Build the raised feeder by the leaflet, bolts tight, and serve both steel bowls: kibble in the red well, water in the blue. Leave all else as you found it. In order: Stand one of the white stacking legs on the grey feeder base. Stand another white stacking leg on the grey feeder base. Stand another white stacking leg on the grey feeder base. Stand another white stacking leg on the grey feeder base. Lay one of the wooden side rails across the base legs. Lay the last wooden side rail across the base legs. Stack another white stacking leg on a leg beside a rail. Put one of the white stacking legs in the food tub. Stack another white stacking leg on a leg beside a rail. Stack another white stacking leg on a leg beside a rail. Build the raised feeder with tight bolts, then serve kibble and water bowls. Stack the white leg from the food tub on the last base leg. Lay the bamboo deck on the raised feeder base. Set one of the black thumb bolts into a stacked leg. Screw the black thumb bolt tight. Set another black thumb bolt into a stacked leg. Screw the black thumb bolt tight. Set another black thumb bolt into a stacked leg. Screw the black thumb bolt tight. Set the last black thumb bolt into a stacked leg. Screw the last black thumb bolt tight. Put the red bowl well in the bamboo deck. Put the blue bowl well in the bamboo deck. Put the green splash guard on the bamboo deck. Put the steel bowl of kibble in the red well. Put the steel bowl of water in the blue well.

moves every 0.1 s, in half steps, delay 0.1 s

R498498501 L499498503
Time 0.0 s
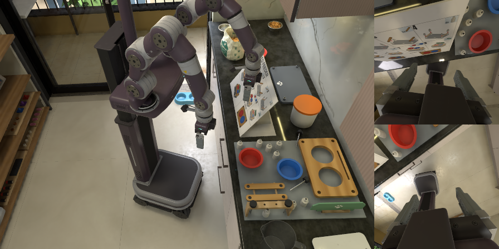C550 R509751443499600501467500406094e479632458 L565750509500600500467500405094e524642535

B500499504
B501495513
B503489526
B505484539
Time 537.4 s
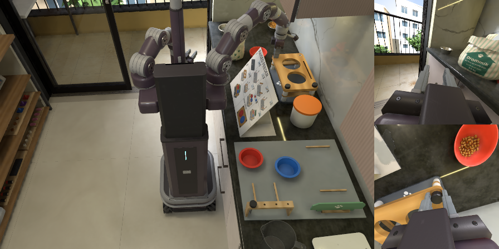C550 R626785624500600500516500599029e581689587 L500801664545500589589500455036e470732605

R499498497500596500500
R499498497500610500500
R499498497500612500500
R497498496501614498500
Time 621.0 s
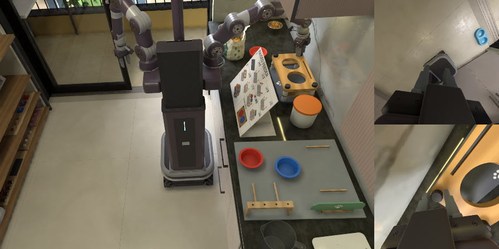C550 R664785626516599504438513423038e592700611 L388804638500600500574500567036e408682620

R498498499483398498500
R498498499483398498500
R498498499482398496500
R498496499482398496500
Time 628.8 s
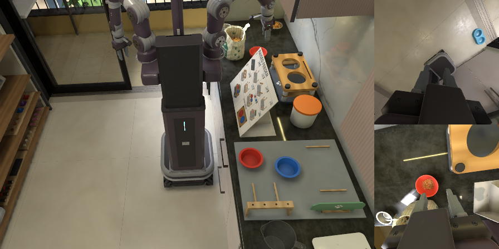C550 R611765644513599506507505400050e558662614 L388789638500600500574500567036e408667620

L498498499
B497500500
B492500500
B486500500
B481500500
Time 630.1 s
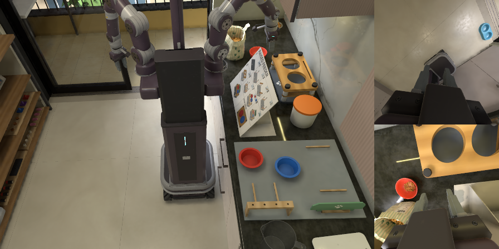C550 R612765614513599506507505400050e559662584 L389789608500600500574500567036e409667589

B438500500
B435500500
B432500500
B430500500
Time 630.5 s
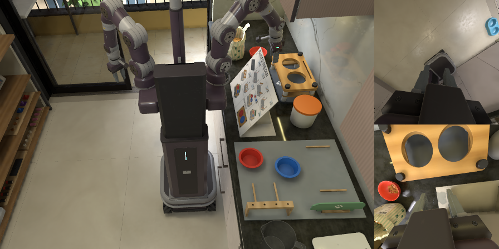C550 R613765587513599506507505400050e560662558 L390789582500600500574500567036e410667564

B427500500
B426500500
B425500500
B424500499
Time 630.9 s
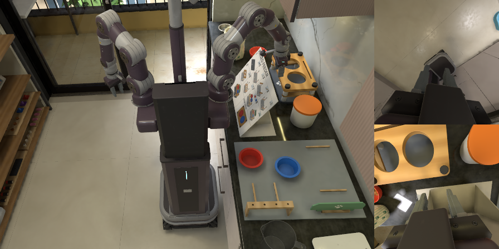C550 R614765557513599506507505400050e561662527 L391789552500600500574500567036e411667533

B423500499
B423500500
B424500500
B426500500
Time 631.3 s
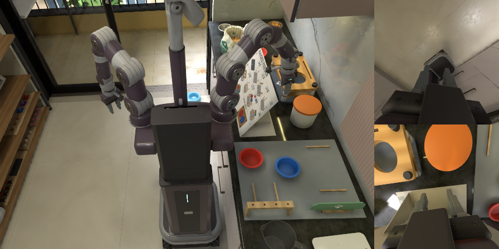C550 R615764524513599506507505400050e562662495 L392789519500600500575500567036e412667501

B427500500
B429501500
B431501499
B433500499
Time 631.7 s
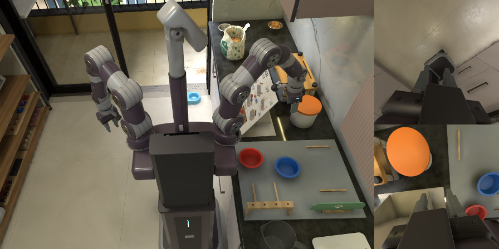C550 R616765493513599506507505400050e563662464 L393789488500600500575500567036e413667470

B436500500
B440500500
B444500500
B448500500
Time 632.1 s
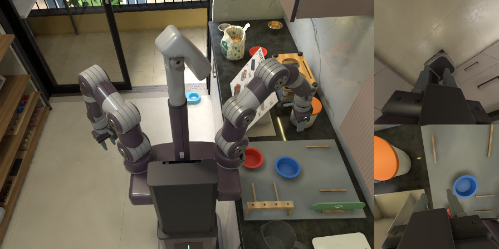C550 R617764465513599506507505400050e564662436 L394789461500600500575500567036e413667443

B453500500
B458500500
B463500500
B467500500
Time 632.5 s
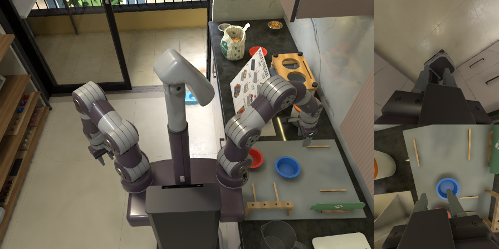C550 R618764445513599506507505400050e564662416 L395789440500600501575500567036e414667422

B473500500
B478500500
B484500500
B490500500
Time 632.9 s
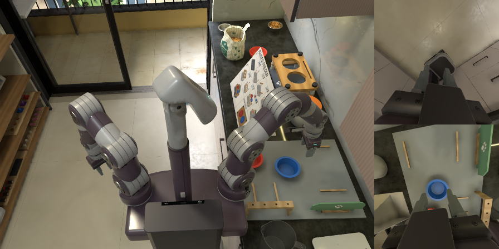C550 R618764433513599506507505400050e565662404 L395789428500600501575500567036e414667410

hold
hold
hold
hold
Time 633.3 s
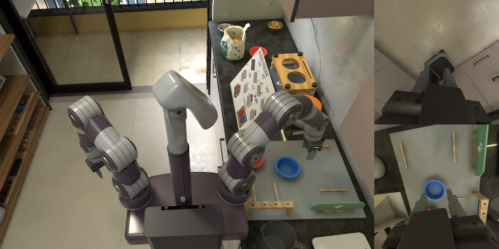C550 R618764430513599506507505400050e565662401 L395789426500600500575500567036e414667408

hold
hold
R483508503500494500500
R465518512500488500500
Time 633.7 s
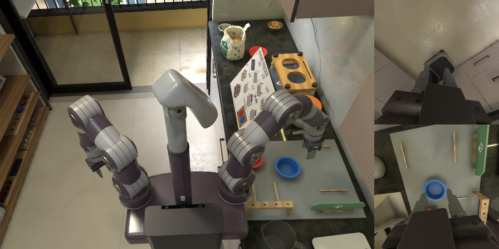C550 R618764431513599506507505400050e565662401 L395789426500600500575500567036e414667408

R441532523500478500500
R422542529499470502500
R412548531499466502500
R410548531499464502500
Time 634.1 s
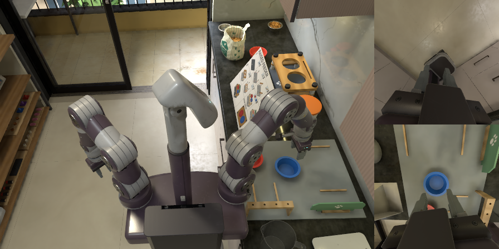C550 R607771435512599507521504402050e562662404 L395789426500600500575500567036e414667408

R410548531501462503500
R411548533501460503500
R409550532499458502500
R409550532499456502500
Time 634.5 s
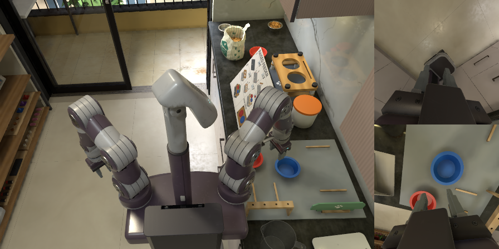C550 R588781441510599509547504412050e558665410 L395789426500600500575500567036e414667408

R412548531497456501500
R417544529498458499500
R434534522499466497500
R456522514501478498500
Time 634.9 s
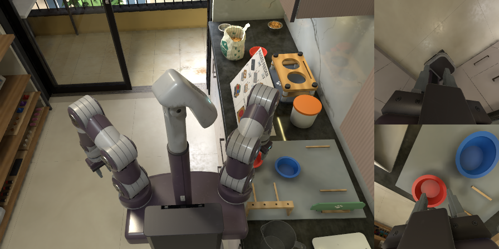C550 R570792448507599509572501430050e554670419 L395789426500600500575500567036e414667408

R477510507500488500500
hold
hold
hold
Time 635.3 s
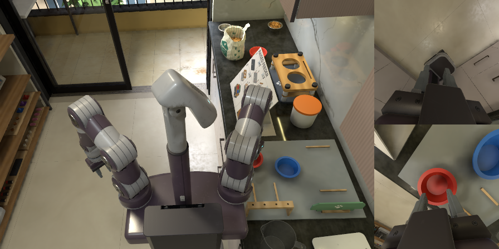C550 R564795449508599509579500438050e551672421 L395789426500600500575500567036e414667408

hold
hold
R501500498
hold
hold
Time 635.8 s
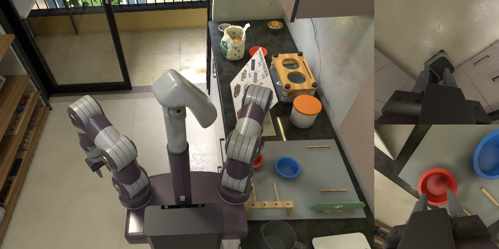C550 R564795449507599509579500438050e551672421 L395789426500600500575500567036e414667408

hold
R503512499
R506526501
R507536503
R507540503
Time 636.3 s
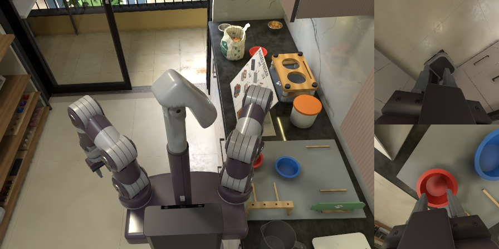C550 R565798449507599509579500438050e552675423 L395789426500600500575500567036e414667408

R505536503
R504528502500500500528
R502516501
hold
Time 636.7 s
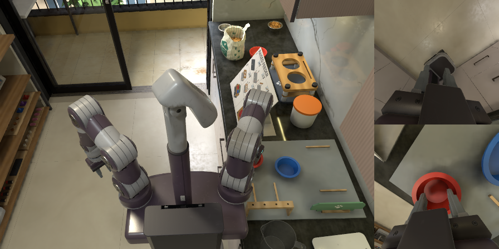C550 R566806450507599509579500438067e554682426 L395789426500600500575500567036e414667408

R500504500502500501500
hold
hold
hold
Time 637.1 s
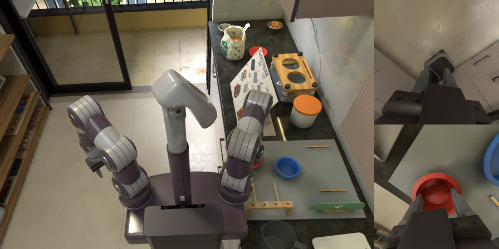C550 R566806450507599509579500438071e554682426 L395789426500600500575500567036e414667408

hold
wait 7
R501482498
R505458498502500501500
R521440501504504502500
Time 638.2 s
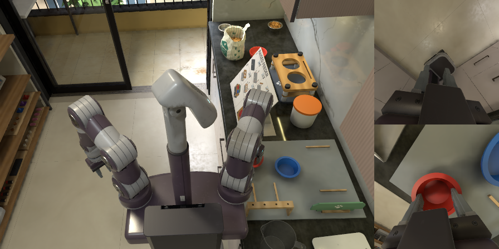C550 R566803450507599509579500438071e554681425 L395789426500600500575500567036e414667408

R543434503503506504500
R570442502501508503500
R589452504500508500500
R599454505498506499500
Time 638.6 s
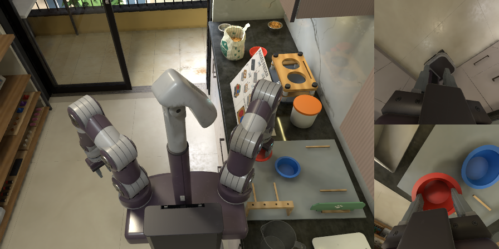C550 R577791452506599510576502435071e559670424 L395789427500600500575500567036e414667408

R600454503499506497500
R600454503
R599452505497502496500
R601452506497500496500
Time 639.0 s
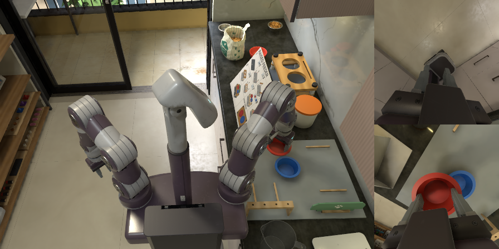C550 R598782453507599510574502432071e566668418 L395789426500600500575500567036e414667408

R601454506499498497500
R597454506
R590456505501496498500
R569466504
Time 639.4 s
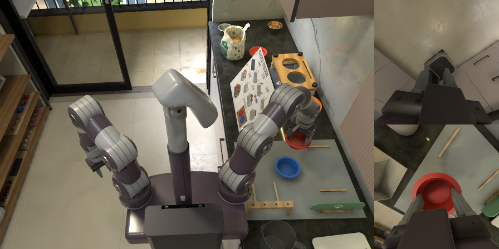C550 R618773455507599509575501433071e573669417 L395789426500600500575500567036e414667408

R546478502499498497500
R521488501
hold
hold
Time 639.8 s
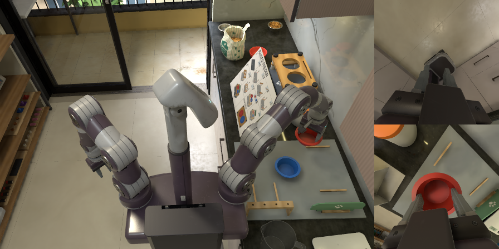C550 R627769456507599509576500435071e578671417 L395789426500600500575500567036e414667408

hold
R499496497
hold
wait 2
B502500500
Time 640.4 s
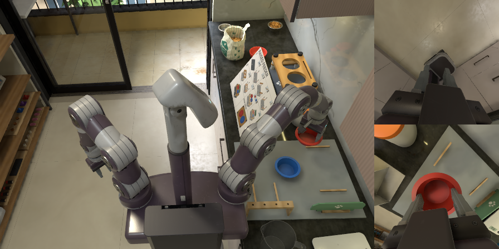C550 R627769456508599509576500435071e577671416 L395789426500600500575500567036e414667408

B503500500
B505500500
B506500500
B508500500
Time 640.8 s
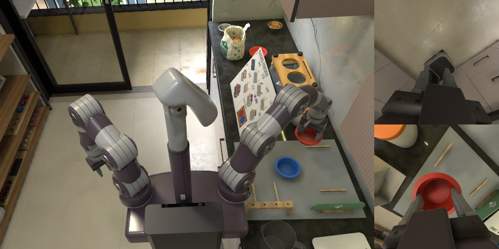C550 R627769457508599509576500435071e577671418 L395789428500600500575500567036e414667409

B508500500
B509500500
B510500500
B511500500
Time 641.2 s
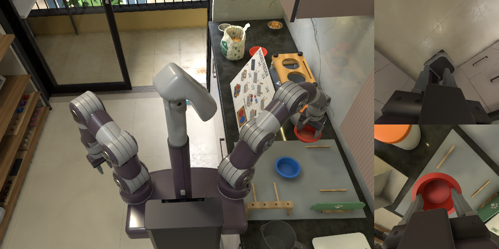C550 R626769461508599509576500435071e577671421 L395789431500600500575500567036e414667412

B511500500
B511500500
B510500500
B509500500
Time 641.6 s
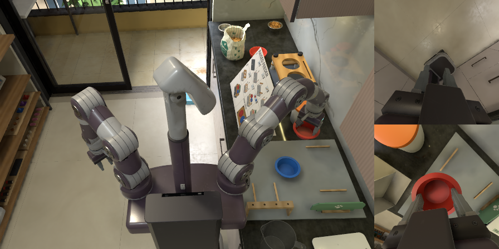C550 R626769466508599509576500435071e577671426 L395789436500600500575500567036e414667417

R499498497 B509500500
B508500500
B507500500
B506500500
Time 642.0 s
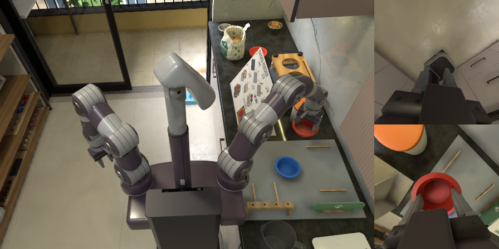C550 R626769469508599509576500435071e577671429 L395789440500600500575500567036e414667421

B504500500
B502500500
hold
B501500500
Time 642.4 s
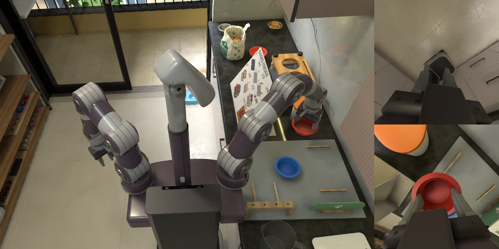C550 R626769471508599509576500435071e577671431 L395789441500600500575500567036e414667423

B502500500
B502500500
B503500500
B504500500
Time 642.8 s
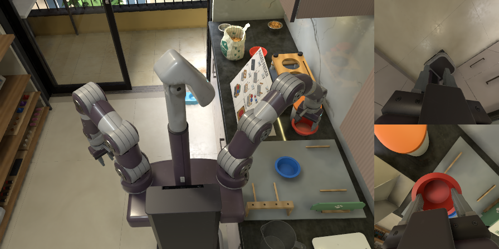C550 R626769472508599509576500435071e577671432 L395789442500600500575500567036e414667423

B505500500
B506500500
B507500500
B508500500
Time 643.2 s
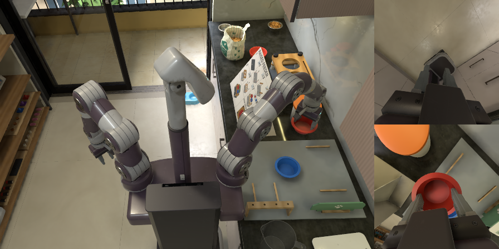C550 R626769474508599509576500435071e577671434 L395789444500600500575500567036e414667425

B508500500
B509500500
B509500500
B510500500
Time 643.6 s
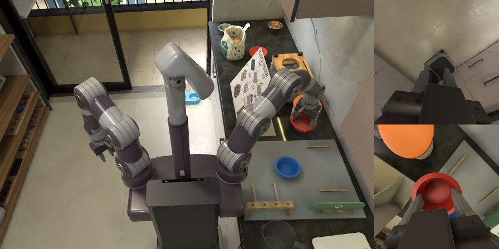C550 R626769477508599509576500435071e577671437 L394789448500600500575500567036e414667429

B510500500
B511500500
B511500500
B511500500
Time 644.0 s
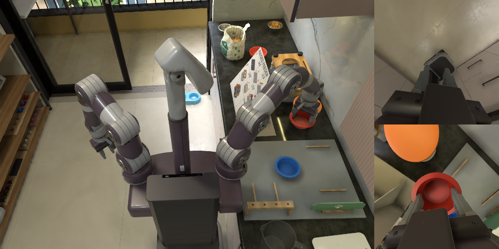C550 R626769482508599509576500435072e577671442 L394789452500600500575500567036e414667433

B511500500
B511500501
B511500501
B511500500
